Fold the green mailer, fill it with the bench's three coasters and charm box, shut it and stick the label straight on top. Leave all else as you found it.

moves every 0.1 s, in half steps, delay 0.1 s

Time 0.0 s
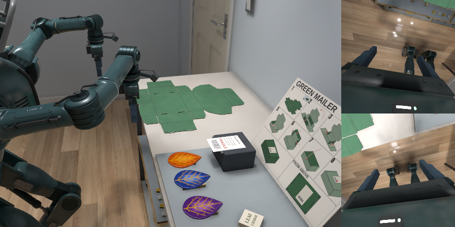C529 R462640497500600500519500402110e442597426 L415635585500600500518500402110e348593615

hold
E490505
E465518
E434535
E411547
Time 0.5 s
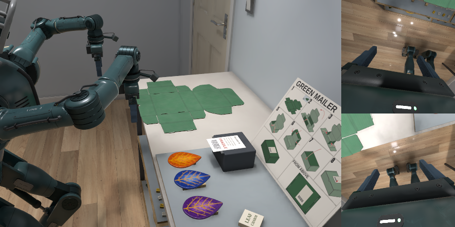C529 R462640497500600500519500402110e442597426 L415635585500600500518500402110e347593615

E409548
E428537
hold
hold
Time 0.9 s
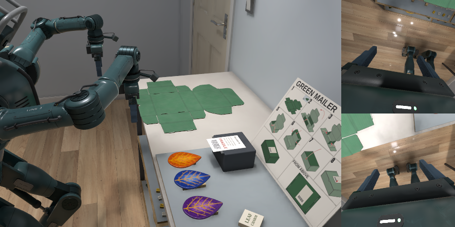C529 R462640497500600500519500402110e442597426 L415635585500600500518500402110e348593615

hold
hold
hold
hold
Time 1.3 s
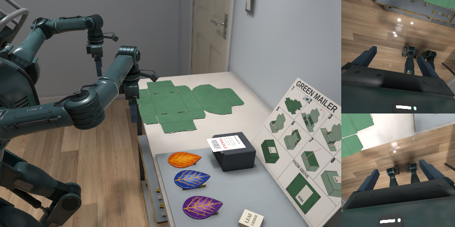C529 R462640497500600500519500402110e442597426 L415635585500600500518500402110e348593615

hold
R500496500 L500496500
R500484500e500484500 L500484500e500484500
R500468500e500466500 L500468500e500466500
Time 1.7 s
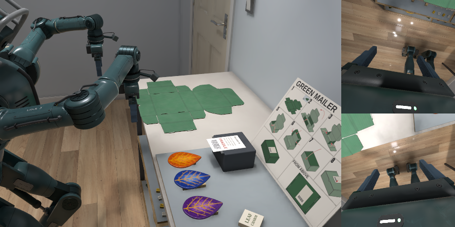C529 R462640497500600500519500402110e442597426 L415634585500600500518500402110e348593615

R500456500e500456500 L500456500e500458500
R500456500e500458500 L500456500e500458500
R500462500e500462500 L500464500e500460500
R500478500e500474500 L500478500e500474500
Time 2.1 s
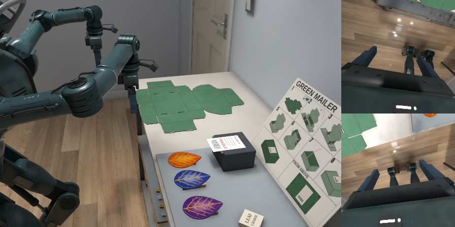C529 R462630497500600500519500402110e442589426 L415624585500600500518500402110e348585615

Le500490500
hold
hold
hold
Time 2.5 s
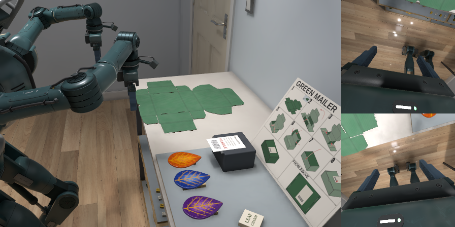C529 R462629497500600500519500402110e442585426 L415623585500600500518500402110e348581615

hold
B500502500
B501505500
B502509501
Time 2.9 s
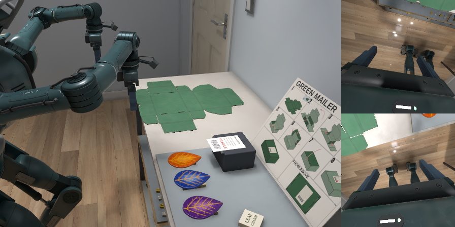C529 R462628497500600500519500402110e442585426 L415623585500600500518500402110e347581615

B503514501
B504518501
B505521501
B505524502
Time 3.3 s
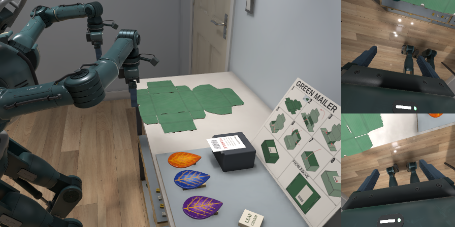C529 R462628505500600500519500402110e442585432 L415623592500600500519500402110e347581621

B505527502
B506529502
B507531502
B507534502
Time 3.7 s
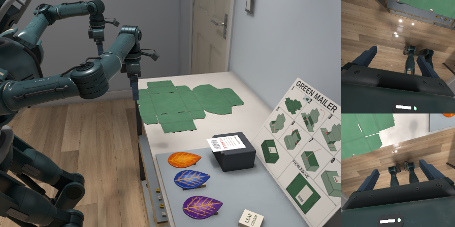C529 R462628518500600500520500402110e443585445 L414623605500600500519500402110e347581633

B507536502
B508537502
B508537502
B508537502
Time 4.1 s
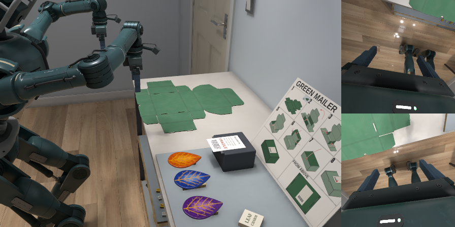C529 R462628535500600500520500402110e443585461 L414623622500600500520500402110e346581649

B508537503
B508537503
B507535502
B507533502
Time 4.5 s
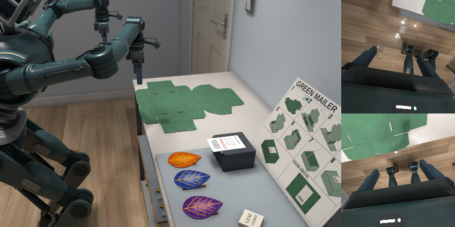C529 R462628553500600500521500402110e444585479 L413623640500600500521500402110e345581666

B507532502
R500500500 B506530502
B505527502
B505524502
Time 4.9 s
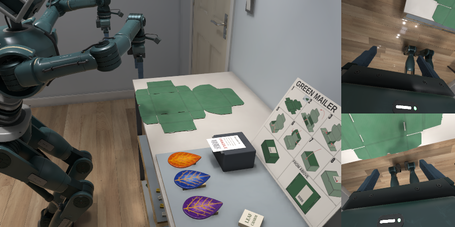C529 R462629568500600500522500402110e444585494 L412623654500600500521500402110e344581680

B505521501
B504517501
B503513501
B502509501
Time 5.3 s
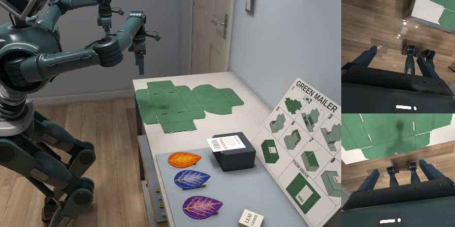C529 R462628577500600500522500402110e444585504 L412623663500600500522500402110e343581690

B501506500
hold
hold
hold
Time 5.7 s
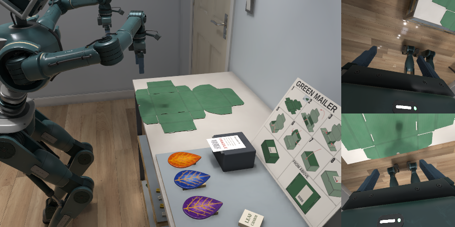C529 R462628579500600500522500402110e444585507 L412623665500600500522500402110e343581693

hold
hold
hold
R498500502502502502500
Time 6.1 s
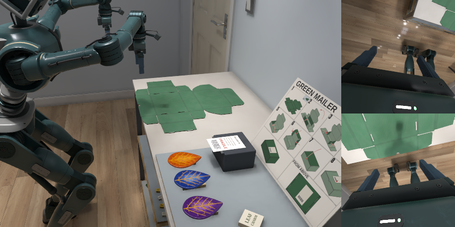C529 R462628579500600500522500402110e444585507 L412623665500600500522500402110e343581693

R494502508506504504500
R486502516510508506500e500500496
R480502524514512510500e500496498
R474502530518518514500e500498494
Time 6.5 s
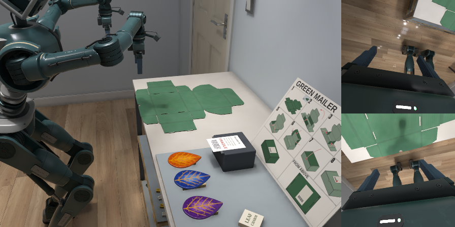C529 R459629582497600505518506402110e444586507 L412623665500600500522500402110e343581693

R468500536520522518500e500502492
R462494544524526522500e500502490
R455490550528532530500e500502488
R451484551528538536500e500504486
